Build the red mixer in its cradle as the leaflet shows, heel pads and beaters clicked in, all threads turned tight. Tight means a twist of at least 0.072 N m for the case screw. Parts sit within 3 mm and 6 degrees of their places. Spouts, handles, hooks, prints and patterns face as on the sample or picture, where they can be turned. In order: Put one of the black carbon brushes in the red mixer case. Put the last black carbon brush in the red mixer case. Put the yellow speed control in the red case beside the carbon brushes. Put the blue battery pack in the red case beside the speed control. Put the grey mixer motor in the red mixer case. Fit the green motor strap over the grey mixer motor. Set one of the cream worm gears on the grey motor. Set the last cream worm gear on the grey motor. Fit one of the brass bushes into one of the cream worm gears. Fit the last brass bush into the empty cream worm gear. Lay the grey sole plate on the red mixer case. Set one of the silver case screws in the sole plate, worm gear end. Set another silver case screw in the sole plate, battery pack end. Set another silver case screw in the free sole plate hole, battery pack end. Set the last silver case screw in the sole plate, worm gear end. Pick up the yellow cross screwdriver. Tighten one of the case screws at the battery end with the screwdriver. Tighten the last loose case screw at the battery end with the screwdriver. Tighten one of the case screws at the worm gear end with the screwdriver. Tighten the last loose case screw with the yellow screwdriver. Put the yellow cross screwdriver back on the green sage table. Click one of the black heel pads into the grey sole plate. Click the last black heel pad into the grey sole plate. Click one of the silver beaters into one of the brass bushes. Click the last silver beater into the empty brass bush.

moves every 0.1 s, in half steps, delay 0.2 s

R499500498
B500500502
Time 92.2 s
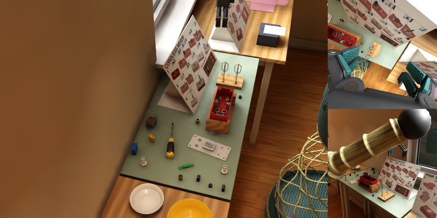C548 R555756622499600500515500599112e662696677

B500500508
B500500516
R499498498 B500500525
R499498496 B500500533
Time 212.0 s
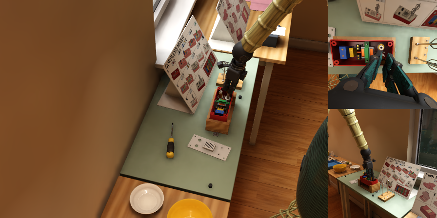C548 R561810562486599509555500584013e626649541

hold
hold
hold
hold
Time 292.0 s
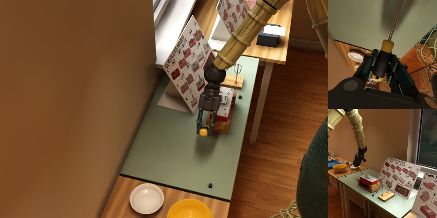C548 R528803495483582445596500471032e612664554

hold
hold
R498512501501500502504
R499524503
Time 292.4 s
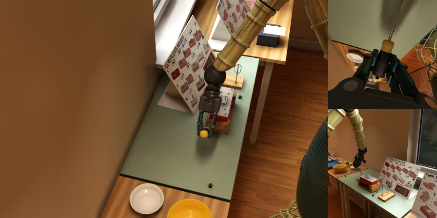C548 R529804495484582445596500471032e611666555

R502530506
R503530508
R504526511
R505518515
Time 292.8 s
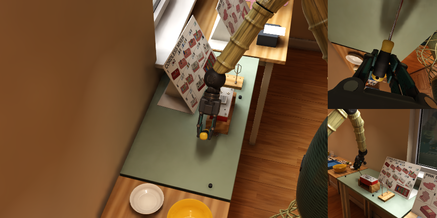C548 R528809496483582445596500471032e609669557

R505508515
R504498513504500499500
R507478521517500494500
R511462532530500490500
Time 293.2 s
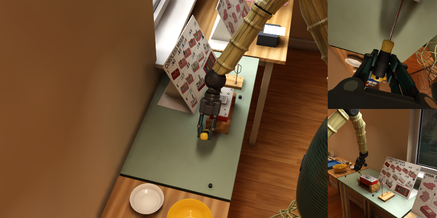C548 R529812499483582445596500471032e608672560

R513454538537500490500
R513458538535500491500
R514464542534500489500
R512470542534500487500
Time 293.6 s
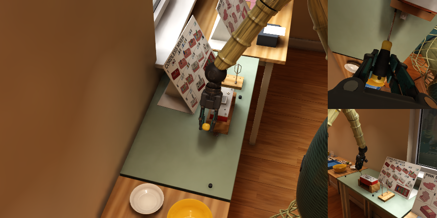C548 R532805505487592462596501471031e608657542

R513474538532500489500e486462382
R513476538530500490500e488472394
R513482540528500491500e481480392
R510486537528500491500
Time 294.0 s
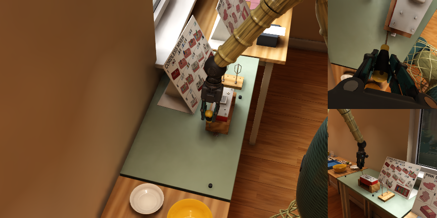C548 R534800514495598483596500471032e607646516

R511490532527500491500
R509492528525500492500
R507494521518500496500
hold
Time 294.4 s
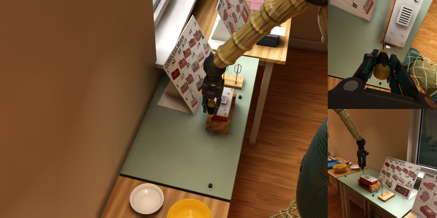C548 R537797522501600502596500471032e603643496

hold
hold
R500500500502500499490
hold
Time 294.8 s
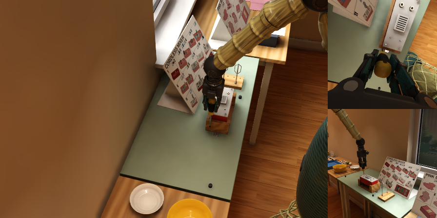C548 R537797524502600507596500471031e601643488

hold
R500500500500500500500
hold
hold
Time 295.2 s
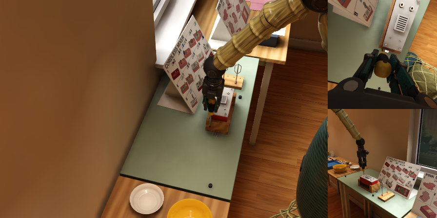C548 R537797524502600507596500471031e601643488

R499490498492500501500
R499480496486492502500
R499472498489454499500
R499466498496410499500
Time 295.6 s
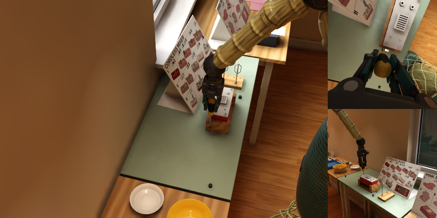C548 R537796523502600504596500471031e602643490

R499454496499390498500e569490595
R501446496499386498500e575494600
R500440500499386498500e577502601
R500438500500386500500
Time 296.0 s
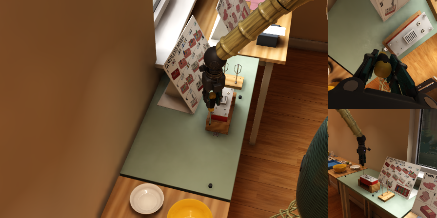C548 R537787523501600501593499536031e614640507

R500442500500386500500
R503452501499386498500
R504464507499386498500e549546617
R503476509497386499500
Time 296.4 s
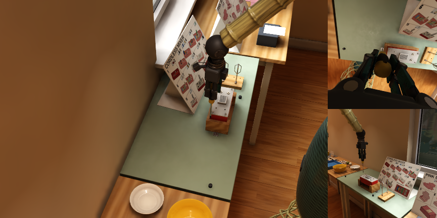C548 R537774523499600502534499594031e630642529

R507488515497386499500
R508496516500384500500
R509502520500384500500e524572597
R510508524499386498500e521578594
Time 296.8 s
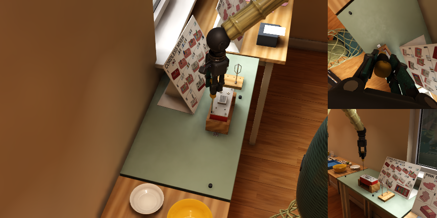C548 R538770526499600500451499587031e639653552

R511512526499388498500
R508514525497390499500
R508510516498390501500
R506508513500394500500e509560552
